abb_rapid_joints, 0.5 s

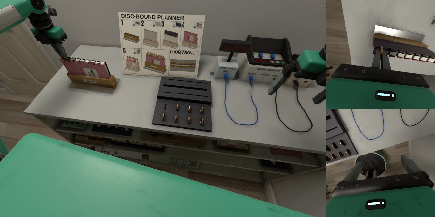R joints 99 58 -83 119 -78 101 -118, 485 -271 1012, 0 0 -100, 0 -100 0, 110. L joints 101 76 -99 81 92 -91 9, 561 621 929, 0 0 -100, 8 -100 0, 4. Torso joints 548. Base. Camera 122 19 1328, 55 16 -82, 27 -96 0
T_ROB_R: MoveAbsJ [99.3,58.4,-82.6,118.5,-78.3,101.1,-118.4], vmax, fine, tool0;
T_ROB_R: g_MoveTo 110.0;
T_ROB_L: MoveAbsJ [100.7,75.5,-99.1,80.6,92.2,-91.4,9.2], vmax, fine, tool0;
T_ROB_L: g_MoveTo 3.7;
Set_torso [547.6];
Set_base [0.0,0.0,0.0];

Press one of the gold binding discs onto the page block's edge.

T_ROB_R: MoveAbsJ [99.4,58.5,-82.5,118.6,-78.2,101.2,-118.4], vmax, fine, tool0;
T_ROB_L: MoveAbsJ [104.2,75.4,-102.2,80.8,93.1,-91.9,8.9], vmax, fine, tool0;
T_ROB_L: g_MoveTo 0.0;
Set_torso [546.5];
Set_base [-0.1,-0.1,0.0];
